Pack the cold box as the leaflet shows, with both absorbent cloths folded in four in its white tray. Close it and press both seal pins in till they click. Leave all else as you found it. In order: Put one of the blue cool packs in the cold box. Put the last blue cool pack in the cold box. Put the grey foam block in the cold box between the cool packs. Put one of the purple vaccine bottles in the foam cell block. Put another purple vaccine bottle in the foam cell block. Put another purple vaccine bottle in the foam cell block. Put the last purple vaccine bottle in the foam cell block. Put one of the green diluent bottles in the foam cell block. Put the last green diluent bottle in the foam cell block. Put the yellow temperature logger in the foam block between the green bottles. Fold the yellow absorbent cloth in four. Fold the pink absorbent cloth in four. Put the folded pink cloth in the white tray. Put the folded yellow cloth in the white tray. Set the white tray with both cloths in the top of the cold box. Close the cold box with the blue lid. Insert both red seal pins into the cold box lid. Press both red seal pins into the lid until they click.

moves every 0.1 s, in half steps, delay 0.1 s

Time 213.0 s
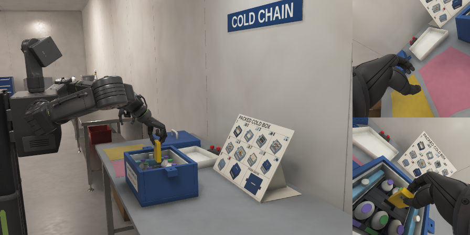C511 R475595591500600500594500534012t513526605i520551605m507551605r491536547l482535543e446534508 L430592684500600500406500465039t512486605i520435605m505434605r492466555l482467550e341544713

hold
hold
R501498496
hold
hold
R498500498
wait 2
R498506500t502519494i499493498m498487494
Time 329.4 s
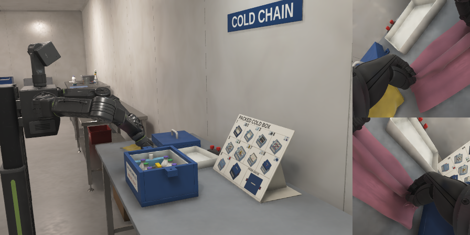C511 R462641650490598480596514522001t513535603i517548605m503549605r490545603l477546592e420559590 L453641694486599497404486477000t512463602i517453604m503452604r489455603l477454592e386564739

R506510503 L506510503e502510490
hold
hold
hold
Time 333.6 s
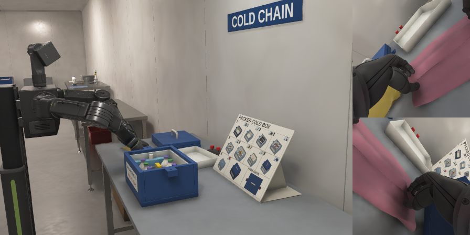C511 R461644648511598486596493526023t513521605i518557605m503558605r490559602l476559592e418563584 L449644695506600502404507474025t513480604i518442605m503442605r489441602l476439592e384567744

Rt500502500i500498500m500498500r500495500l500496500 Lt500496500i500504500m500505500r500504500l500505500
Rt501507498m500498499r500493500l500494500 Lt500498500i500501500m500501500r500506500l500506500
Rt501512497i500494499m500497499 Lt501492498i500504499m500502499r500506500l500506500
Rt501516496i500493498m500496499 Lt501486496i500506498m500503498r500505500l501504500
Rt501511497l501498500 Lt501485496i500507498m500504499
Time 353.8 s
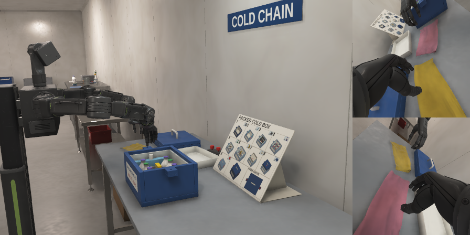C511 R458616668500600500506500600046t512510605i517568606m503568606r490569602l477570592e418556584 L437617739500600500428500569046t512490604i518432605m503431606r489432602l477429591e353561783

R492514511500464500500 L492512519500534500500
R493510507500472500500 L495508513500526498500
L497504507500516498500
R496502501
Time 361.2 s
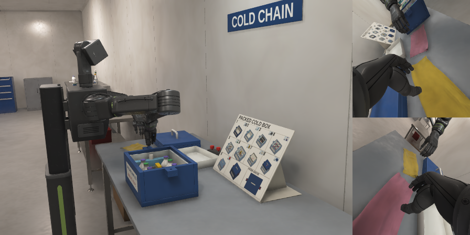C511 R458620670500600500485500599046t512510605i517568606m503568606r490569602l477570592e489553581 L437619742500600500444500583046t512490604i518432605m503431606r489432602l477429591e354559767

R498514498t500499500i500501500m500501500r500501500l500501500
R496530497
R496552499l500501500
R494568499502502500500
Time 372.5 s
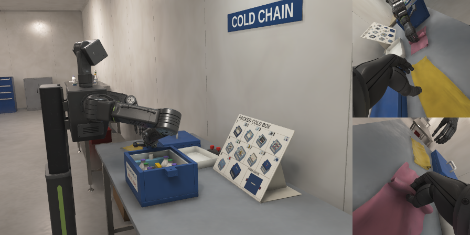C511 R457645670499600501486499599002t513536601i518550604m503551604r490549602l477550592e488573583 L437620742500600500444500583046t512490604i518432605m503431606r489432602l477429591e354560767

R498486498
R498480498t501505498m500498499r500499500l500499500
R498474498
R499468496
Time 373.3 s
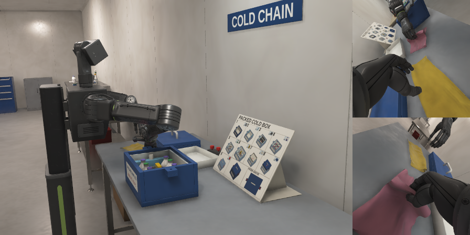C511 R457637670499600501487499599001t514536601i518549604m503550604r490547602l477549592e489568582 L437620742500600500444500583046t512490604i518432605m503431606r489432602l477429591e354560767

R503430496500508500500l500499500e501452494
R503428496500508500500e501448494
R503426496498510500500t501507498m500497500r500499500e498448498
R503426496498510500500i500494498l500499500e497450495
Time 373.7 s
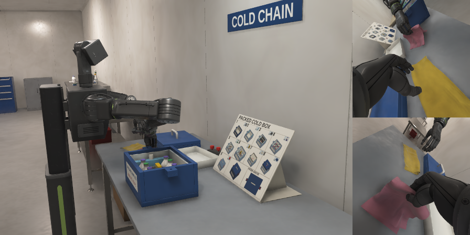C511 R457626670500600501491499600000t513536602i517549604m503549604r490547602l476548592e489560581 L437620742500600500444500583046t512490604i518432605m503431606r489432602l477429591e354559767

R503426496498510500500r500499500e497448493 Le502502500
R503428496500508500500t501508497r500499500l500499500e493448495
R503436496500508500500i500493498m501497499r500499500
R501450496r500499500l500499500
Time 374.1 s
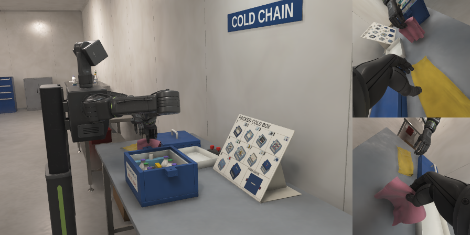C511 R458614670500600500497500600000t513536602i517549605m503548605r490546602l476547592e488552579 L437619742500600500444500583046t512490604i518432605m503431606r489432602l477429591e354560767

R500468498
R498484498t501509497r500499500
hold
Rl501499500
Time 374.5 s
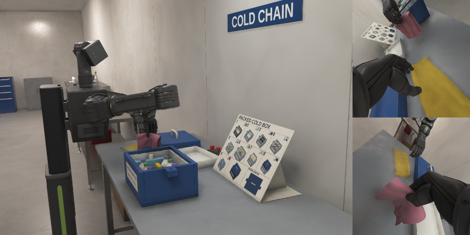C511 R458607670500600500499500600000t514536602i518549605m504548605r490545602l476546592e488547579 L437620742500600500444500583046t512490604i518432605m503431606r489432602l477429591e354560767

Rm500496498r500499500
Ri499492497
hold
hold
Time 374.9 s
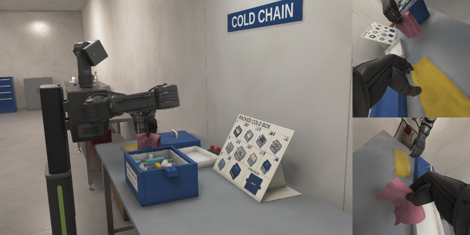C511 R458607670500600500499500600000t514536603i518549605m504548605r490544602l477545592e488547579 L437620742500600500444500583046t512490604i518432605m503431606r489432602l477429591e354560767

hold
hold
hold
hold
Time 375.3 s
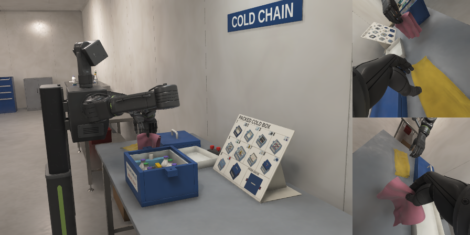C511 R458607670500600500499500600000t513536603i517549605m504548605r490543602l477545592e488547579 L437620742500600500444500583046t512490604i518432605m503431606r489432602l477429591e354560767

hold
hold
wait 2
R505498495500508500500
R510498490500516500500
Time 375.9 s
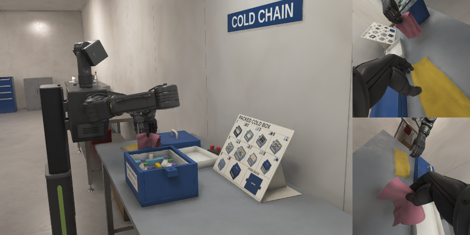C511 R458607670500600500499500600000t513536603i517549605m504548605r490543602l477545592e488547579 L437620742500600500444500583046t512490604i518432605m503431606r489432602l477429591e354560767

R519498483500528500500
R524500478500536500500
R529500475500542500500
R529500475500544500500
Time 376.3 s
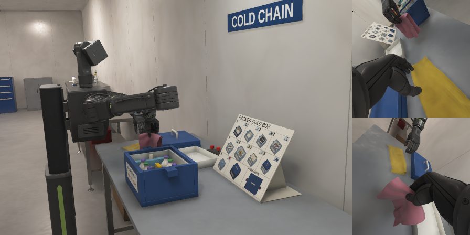C511 R461607668500600500512500599000t513536603i517549605m504548605r490543602l477545592e487548576 L437620742500600500444500583046t512490604i518432605m503431606r489432602l477429591e354560767

R531498473500544498500
R531498473500544498500
R531498473500544498500
R531500475500544500500
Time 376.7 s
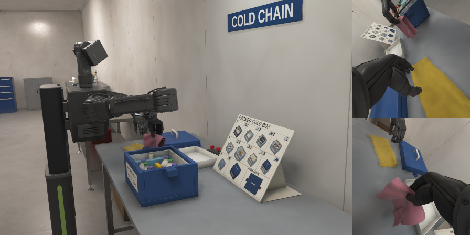C511 R467607664500600500537500593000t513536603i517549605m504548605r490543602l477545592e486550573 L437620742500600500444500583046t512490604i518432605m503431606r489432602l477429591e354560767

R531500475500544500500e499500494
R533504474500544500500e496500497
R540510473500546500500
R546516472500546500500
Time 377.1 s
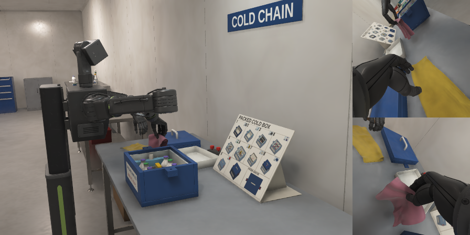C511 R472607660500600500559500581000t513536603i517549605m504548605r490543602l477545592e486550571 L437619742500600500444500583046t512490604i518432605m503431606r489432602l477429591e354559767

R550518471500546500500e499502494
R552520471498544498500e500488500
R552522471498542498500e499480504
R553522475498540498500e500480508
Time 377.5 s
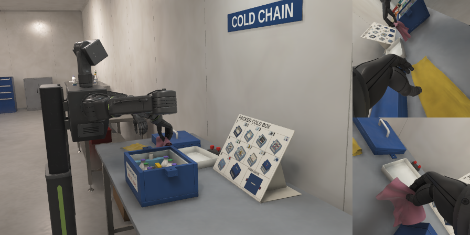C511 R480610656499600501578500563000t512536603i517549605m504548605r490543602l477545592e486551569 L437619742500600500444500583046t512490604i518432605m503431606r489432602l477429591e354559767

R553518488500532500500e502486513
R551516499500522500500e504494511
R551514510e505502515
R550512517e506506520
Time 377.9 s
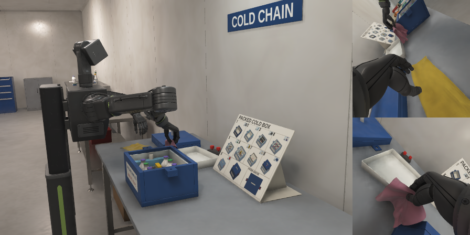C511 R489614653500600500589500546000t512536603i517549605m504548605r490543602l477545592e486548571 L437620742500600500444500583046t512490604i518432605m503431606r489432602l477429591e354559767

R549512519e506506520
R547512521
R547514521500500502500
R547514523499500504500
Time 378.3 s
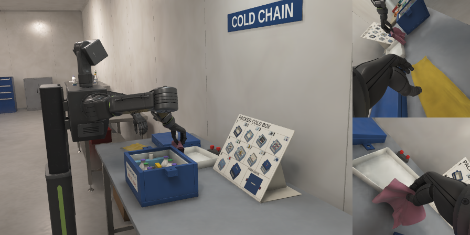C511 R498616657500600500590501545000t512536603i517549605m504548605r490543602l477545592e487549574 L437620742500600500444500583046t512490604i518432605m503431606r489432602l477429591e354560767

R547516521499500504500
R547516521497500504500
R547518521497500504500
R545520521497500506500
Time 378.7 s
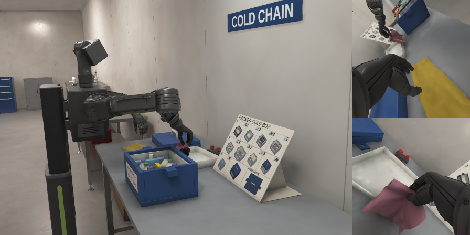C511 R506619661497600499589503545000t512536603i517549605m504548605r490543602l477545592e488551578 L437620742500600500444500583046t512490604i518432605m503431606r489432602l477429591e354560767

R543522520499500506500
R541522518499500506500
R539524518499500506500
R537524517497500506500
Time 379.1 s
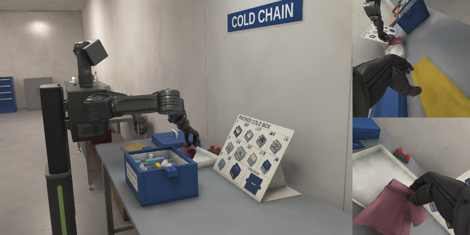C511 R513623665493600497589508545000t512536603i517549605m504548605r490543602l477545592e489553583 L437620742500600500444500583046t512490604i518432605m503431606r489432602l477429591e354560767

R537524517497500506500
R535524517497502506500
R536522515497502507500
R534520515497500507500
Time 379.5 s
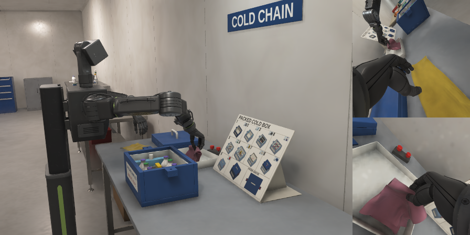C511 R520627668489599495589512544000t512536603i517549605m504548605r490543602l477545592e490556588 L437620742500600500444500583046t512490604i518432605m503431606r489432602l477429591e354560767

R528518511497500506500
R522512510499500504500
R513508505500500502500
hold
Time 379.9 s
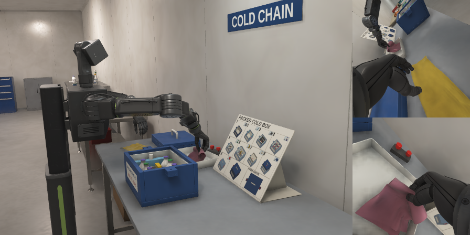C511 R525630670485599493588517544000t512536603i517549605m504548605r490543602l477545592e490559593 L437620742500600500444500583046t512490604i518432605m503431606r489432602l477429591e354560767

R500500498
hold
hold
R502504498500500502500
R504508501499500504500
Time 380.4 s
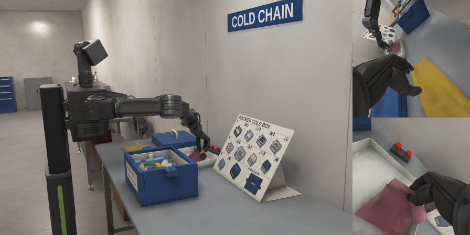C511 R526631671484598492588517544000t512536603i517549605m504548605r490543602l477545592e490559594 L437620742500600500444500583046t512490604i518432605m503431606r489432602l477429591e354560767

R510518502497500506500
R513524505497500507500
R515528507494500509500
R513530505496500509500
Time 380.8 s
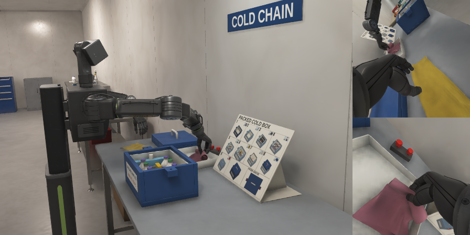C511 R527634671481598491587521543000t512536603i517549605m504548605r490543602l477545592e490561597 L437620742500600500444500583046t512490604i518432605m503431606r489432602l477429591e354560767

R511528504497500507500
R510526502
R508520501497500504500
R504516501
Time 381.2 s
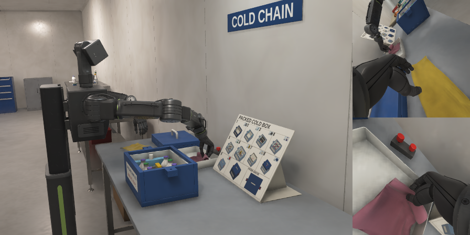C511 R529639673476597489586526543000t512536603i517549605m504548605r490543602l477545592e490565601 L437620742500600500444500583046t512490604i518432605m503431606r489432602l477429591e354560767

hold
hold
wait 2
R498498498502500498500i500493498
R496498497503500496500t501505498i500495499m500498499r500502500l499502500
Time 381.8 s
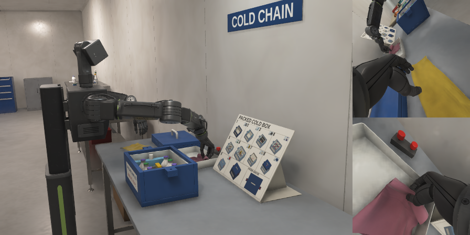C511 R530640673476596488586527543000t512536603i517548605m504548605r490543602l477545592e490567603 L437620742500600500444500583046t512490604i518432605m503431606r489432602l477429591e354560767

R495494495504500491500t501494501i500503500m500505500r500508500l500506500e502488490
R493492495506500489500t500483501i500512500m500512500r500517500l500515500
R491488494507500487500t500481501i500513500m500513500l500512500
R489488492507500487500t500494501i500502500m500501500r500503500l500504500
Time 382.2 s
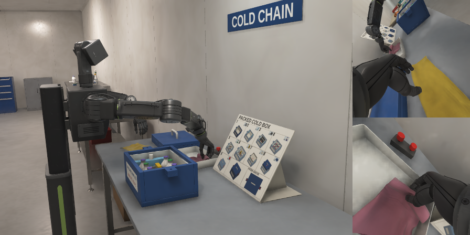C511 R529640673480598490587522543015t513527604i517554605m504555605r489554603l477555592e490565600 L437620742500600500444500583046t512490604i518432605m503431606r489432602l477429591e354559767

R489480494507500487500t500496500i500501500m500501500r500502500l500504500
R489474494506500489500t500496500i500504500m500503500r500504500l500507500
R489464492506500489500t500494500m500506500
R489454492506500491500
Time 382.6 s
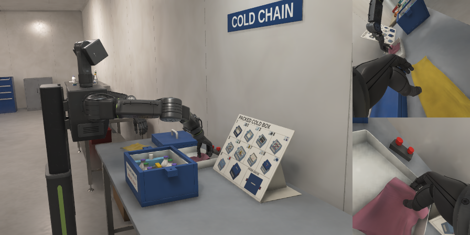C511 R528637672487599493589515544025t513521604i517558605m504558605r489558603l477560592e490563597 L437620742500600500444500583046t512490604i518432605m503431606r489432602l477429591e354559767

R489446492506500491500e502468476
R489444494506500491500
R491452494503500493500
R493464495503500494500
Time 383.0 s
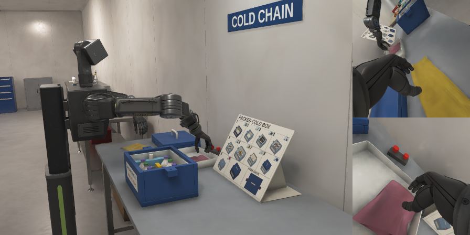C511 R527628671493600497589507544034t513516604i517563605m504563605r489562603l477565592e490557592 L437620742500600500444500583046t512490604i518432605m503431606r489432602l477429591e354559767

R497476495
hold
hold
hold
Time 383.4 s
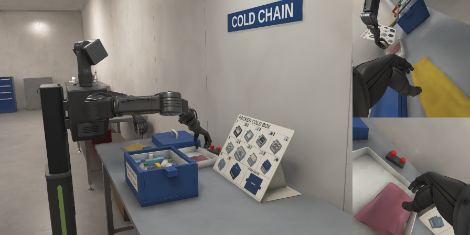C511 R526625671495600498589505544034t513516604i517563605m504563605r489563603l477565592e490556591 L437620742500600500444500583046t512490604i518432605m503431606r489432602l477429591e354559767

hold
R497494493500492498500 L498502498t500504500i500496500m500496500r500495500l500496500
R494490489500484498500 L496508497
R494482480502474498500 L496516497
R490476476502464498500 L494522497
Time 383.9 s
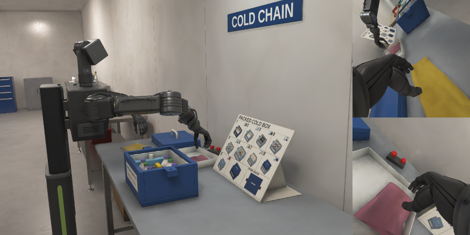C511 R526624670496600498588505547034t513516604i517563605m504563605r489563603l477565592e490555589 L437620742500600500444500583051t512492604i518429606m503429606r489428602l477426591e354559767

R491470472503458496500 L494524497500502500500
R489470470503456496500e491484451 L492526499
R491470470503456496500e489484451 L494526499
R491470470502456498500e488482455 L494528499
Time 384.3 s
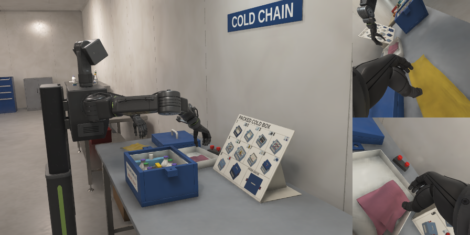C511 R525620666498600498575503566034t513516604i517563605m504563605r490563603l477565592e489553582 L436624742500600500444500583053t512494604i518428605m503427606r489427602l477425591e354560768

R491470470504454499500 L494528499
R489470470504454499500 L494528499498502498500
R489472471502454498500 L494526499
R491476472502456498500 L494524499
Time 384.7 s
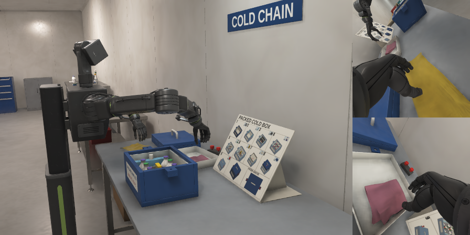C511 R524615662499600499556501583034t513516604i517563605m504563605r490563603l477565592e487551574 L435629742500600499445501583053t512494604i518428605m503427606r489427602l477425591e355560768

R495482475500456500500 L496520499
R498488477500454500500 L498518500
R500490480500454500500 L498516498
R500492480500454500500 L498516498
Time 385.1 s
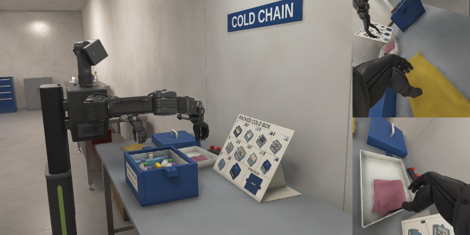C511 R523612657500600500530500595034t513516604i517563605m504563605r490563603l477565592e486554569 L435633743501600499445502584053t512494604i518428605m503427606r489427602l477425591e356561768

R500494480502454500500 L498516498
R498494479502454500500e502520502 L498516498
R497492481502454500500e503516507 L498516498
R497494481500454500500e504512511 L498514498
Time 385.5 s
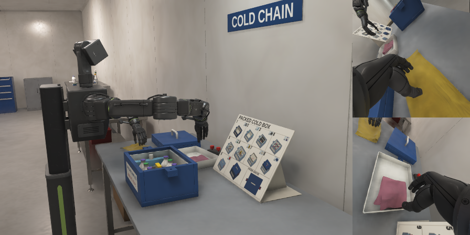C511 R523611655500600500507500600034t513516604i517563605m504563605r490563603l477565592e485556568 L435636742501600499445502584053t512494604i518428605m503427606r489427602l477425591e357562768

R499494482500454500500e505512515 L498516500
R499494482500454500500 L498516500
R501496484500454500500 L498520500
R500496488500456500500 L498522498
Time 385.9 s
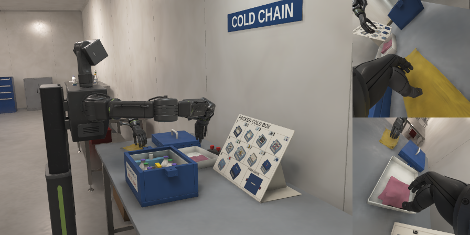C511 R523610651500600500477500597034t513516604i517563605m504563605r490563603l477565592e486559571 L435639743501600499445502584053t512494604i518428605m503427606r489427602l477425591e358563768

R500498490500464500500 L498520498
R499498494500472500500 L498516498
R499498494500482500500
L498504498
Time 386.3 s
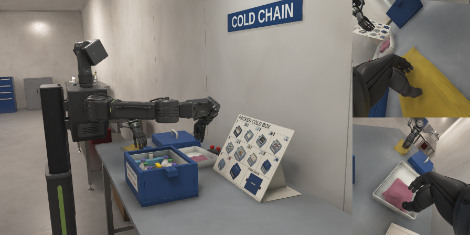C511 R523610650500600500459499591034t513516604i517563605m504563605r490563603l477565592e487560574 L435642742501600499445502584053t512494604i518428605m503427606r489427602l477425591e359563769

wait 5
L500498498
hold
hold
L498502498
L498506498
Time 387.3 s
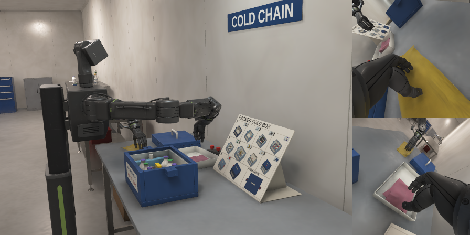C511 R523609650499600500456500590034t513516604i517563605m504563605r490563603l477565592e488560575 L435643742501600499445502584053t512494604i518428605m503427606r489427602l477425591e359563769

L498510498
L498510498
hold
hold
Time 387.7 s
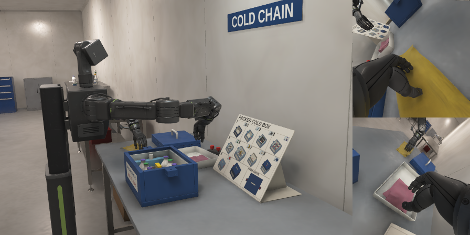C511 R523609650499600500456500590034t513516604i517563605m504563605r490563603l477565592e488560575 L435644742501600499445502584053t512494604i518428605m503428605r489427602l477425591e360564769

hold
Lt501496500i500502500m500503500r500503500l500504500
Lt501495500m500501500r500506500l500506500
Lt501487500i499506500m500503500
Lt502478497i499510499m500505499r500505500l500503500
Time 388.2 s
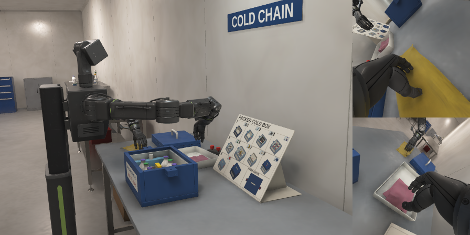C511 R523609650499600500456499590034t513516604i517563605m504563605r490563603l477565592e488560575 L435644742501600499445501584051t512493604i518429605m503429605r489431602l477430591e360564769

Lt502477497i499511499m500507499l500502500
Lt502480496i500511499m500508499r500505500l500505500
Lt501487496i500510498m500509499r500507500l500508500
Lt500494499i500508499m500508500r500509500l500508500
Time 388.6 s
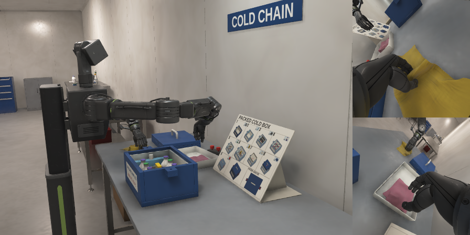C511 R523610650499600500456499590034t513516604i517563605m504563605r490563603l477565592e488560575 L435644742501600499445502584018t514470601i517440605m503436604r489436602l477434591e360564769

Lt499501501i500504500r500508500l500507500
Lt499505503r500506500l500505500
Lt499506503i500499501r500504500l500505500
L498502500t499505502m500501501r500503500
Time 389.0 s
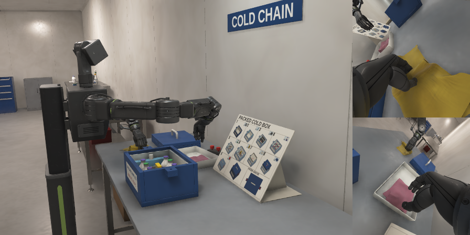C511 R523609650499600500456499590034t513516604i517563605m504563605r490563603l477565592e488560575 L435645742501600499445502584012t514469602i517446604m503443604r489445602l477443591e360564769

Lt500504501r500503500l500503500
Lt500502501i501500501m500502501l500502500
Lt500497499i500503500m500503500
Lt501491497i500505499m500504499r500501500
Lt501490497i500506498m500504499r500502500l500502500
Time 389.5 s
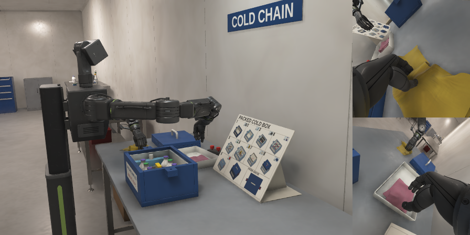C511 R523609650499600500456499590034t513516604i517563605m504563605r490563603l477565592e488560575 L435644742501600499445502584011t513470603i517447605m503445605r489448602l476447591e360564769

hold
Lm500502500
Lm500502500r500502500l501501500
Lt500496499i500503500l501501500
Lt500495499i500504500
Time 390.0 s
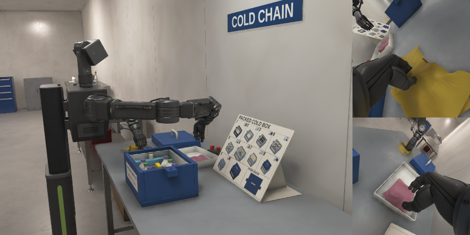C511 R523609650499600500456500590034t513516604i517563605m504563605r490563603l477565592e488560575 L435645742501600499445502584003t514464601i518450604m503449604r489451602l477449591e360564769

Lm500502500l500501500
Lt500494498i500505499r500502500l500502500
Lm500503500
Lt500493497i500505498r500502500l500502500
L498500498
L498498498i500506498m501503499r501502500
L498494500
L498490500
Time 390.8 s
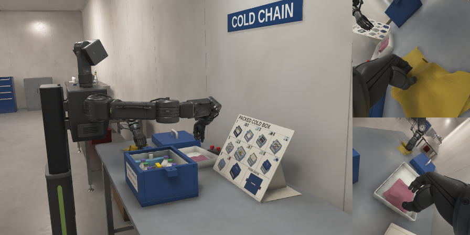C511 R523609650499600500456500590034t513516604i517563605m504563605r490563603l477565592e488560575 L435644742501600499445502584001t514464602i518450604m503451604r489453603l477452591e360564769

L498482498l500501500
L498476498
L498470498
L498464498
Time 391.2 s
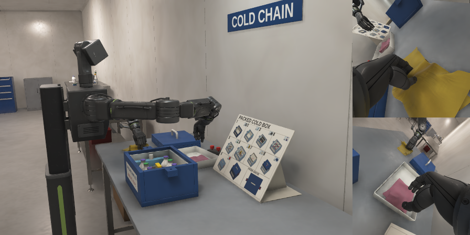C511 R523609650499600500456500590034t513516604i517563605m504563605r490563603l477565592e488560575 L435642742501600499445502584001t514464602i518451604m504452604r490454603l477452591e359563769

L499456496500498502500
L501446496
L501438494502494500500
L502432490502492500500
